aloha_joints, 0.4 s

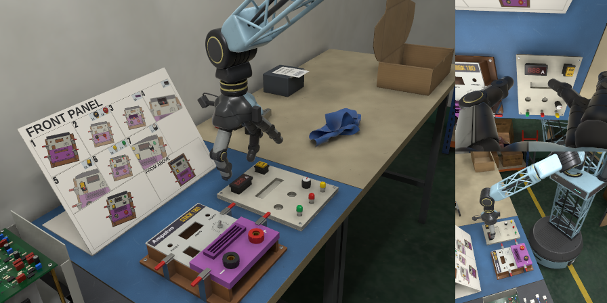R joints -27 61 -50 90 54 56 75, 798 -55 96, 0 1 -100, -44 -90 -1, 69, tips 0 -48 176, 30 125 157, 0 45 178, -30 125 157. Torso joints 549. Camera 592 814 621, 23 -85 -48, -97 -22 -7
[-0.475, 1.061, -0.880, 1.570, 0.951, 0.986, 1.310, 0.46, 0.000, -0.048, 0.176, 0.030, 0.125, 0.157, 0.000, 0.045, 0.178, -0.030, 0.125, 0.157, 0.549]

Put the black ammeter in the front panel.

[-0.455, 1.094, -0.874, 1.567, 0.981, 0.961, 1.279, 0.46, 0.000, -0.048, 0.176, 0.030, 0.125, 0.157, 0.000, 0.045, 0.178, -0.030, 0.125, 0.157, 0.549]
